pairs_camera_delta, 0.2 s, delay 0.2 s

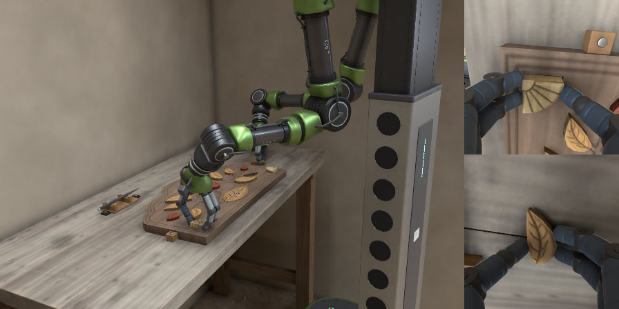R 110 21 1804, 3 96 29, 22 -29 93, 24, tips 0 -21 145, 12 20 146, -12 19 146. L -90 179 1222, 3 96 28, -88 -11 46, 34, tips 0 26 145, 12 -25 146, -12 -25 146. Base. Camera 560, -3 -96 -29

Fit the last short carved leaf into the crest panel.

R: position x=+0 y=+1 z=+1 grip=-17 thumb thumb_x=+0 thumb_y=+7 thumb_z=-2 index index_x=+0 index_y=-7 index_z=-1 middle middle_x=+0 middle_y=-7 middle_z=-2 | L: position x=+0 y=+5 z=+2 grip=-15 thumb thumb_x=+0 thumb_y=-7 thumb_z=-2 index index_x=+0 index_y=+6 index_z=-1 middle middle_x=+0 middle_y=+6 middle_z=-1 | base forward=+0 left=+0 turn_left=+0.0
